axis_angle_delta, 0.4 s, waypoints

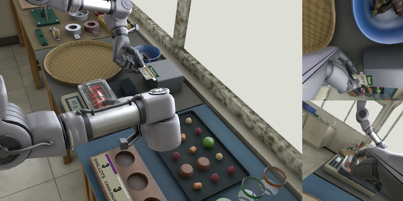R 322 -146 837, -13 47 -88, 0 88 47, 0, tips 33 78 94, 26 110 122, 5 40 64, -11 37 59, -27 36 54. L 518 98 817, 25 -96 -11, 43 2 90, 8, tips 15 -30 124, 22 -62 125, 5 -43 74, -11 -40 66, -27 -37 59. Base. Camera 101 -697 1432, 39 65 -65, 88 -47 6

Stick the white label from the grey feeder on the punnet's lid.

right position: 0.0 0.0 0.0; thumb: 0.1 0.0 0.0; index: 0.0 0.1 0.0; middle: 0.0 0.0 0.0; ring: 0.0 0.0 0.1; little: 0.0 0.0 0.0
left position: 0.1 -0.4 -0.1; rotation: 0.27 -0.01 0.96 0.1; gripper: 0.5; thumb: 0.0 -0.3 0.0; index: 0.0 0.2 0.0; middle: 0.0 0.0 0.0; ring: 0.0 0.0 0.0; little: 0.0 -0.1 0.0
base: 0.0 0.0 0.0
